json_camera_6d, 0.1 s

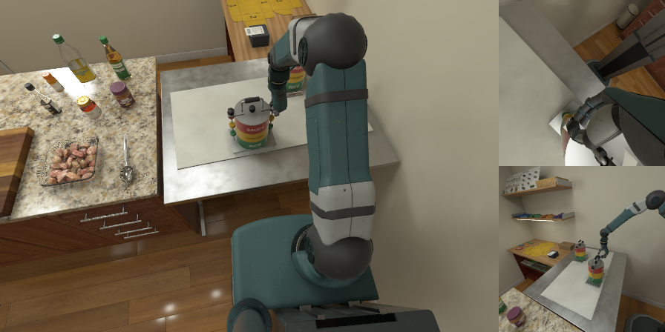R 99 -250 916, -17 -14 97, 23 96 18, 16, tips 15 33 123, 24 63 125, 6 64 125. Base. Head -4 62. Camera 934, 0 -47 -88
{"arm": {"position": [0.099, -0.250, 0.916], "rotation": [0.959, -0.252, 0.132, 0.227, 0.957, 0.179], "gripper": 0.016, "thumb": [0.015, 0.033, 0.123], "index": [0.024, 0.063, 0.125], "middle": [0.006, 0.064, 0.125]}, "base": [0.000, 0.000, 0.000], "head": [-0.074, 1.086]}

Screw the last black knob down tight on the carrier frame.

{"arm": {"position": [0.099, -0.250, 0.915], "rotation": [0.959, -0.251, 0.132, 0.226, 0.958, 0.178], "gripper": 0.026, "thumb": [0.015, 0.026, 0.125], "index": [0.024, 0.067, 0.126], "middle": [0.006, 0.067, 0.125]}, "base": [0.000, 0.000, 0.000], "head": [-0.074, 1.085]}
